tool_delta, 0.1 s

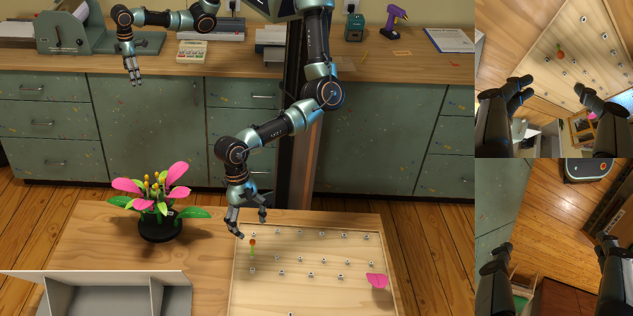R -417 867 1623, 0 100 0, 44 0 -90, 126, tips 0 -75 146, 12 74 147, -12 74 147. L 39 939 879, 23 95 -21, 81 -7 58, 63, tips 0 41 145, 12 -40 147, -12 -40 147. Base. Camera 1111, 0 62 78, 100 0 0

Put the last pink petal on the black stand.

R500500500500500500500 L453534532505502513501t500500500i500500500m500500500 B500500500
